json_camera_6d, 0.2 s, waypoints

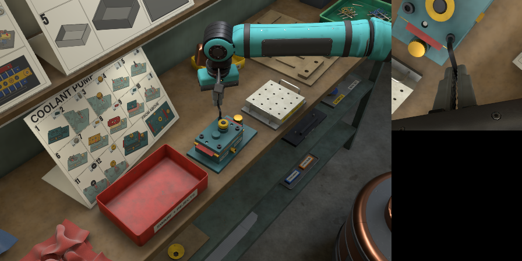R 66 -90 1269, 2 64 76, -98 17 -12, 5. Camera 961, -1 -69 -72
{"arm": {"position": [0.066, -0.090, 1.269], "rotation": [0.200, 0.747, -0.634, -0.980, 0.165, -0.115], "gripper": 0.005}}

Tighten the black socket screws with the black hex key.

{"arm": {"position": [0.073, -0.091, 1.270], "rotation": [0.019, 0.763, -0.646, -0.999, 0.035, 0.012], "gripper": 0.000}}
